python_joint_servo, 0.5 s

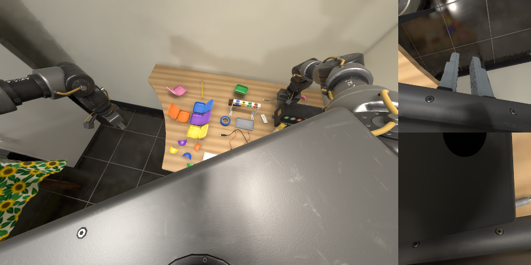R joints 60 56 -111 37 -46 24 122, 417 -700 798, 0 0 -100, 63 78 0, 22. L joints 88 22 -115 84 -65 0 90, 556 201 931, 0 0 -100, 89 45 0, 18. Torso joints 857. Base. Head -22 64. Camera 108 -23 1531, 40 -16 -90, -38 -93 0
right.servo_j([1.046, 0.980, -1.945, 0.640, -0.796, 0.411, 2.135])
right.gripper.move(0.022)
left.servo_j([1.534, 0.376, -2.002, 1.469, -1.127, 0.008, 1.566])
left.gripper.move(0.018)
torso.move(0.857)
base.move(0.000, 0.000, 0.000)
head.move(-0.385, 1.119)

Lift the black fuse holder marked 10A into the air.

right.servo_j([1.020, 0.942, -1.957, 0.565, -0.781, 0.456, 2.130])
left.servo_j([1.534, 0.370, -2.002, 1.462, -1.128, 0.010, 1.565])
head.move(-0.384, 1.118)
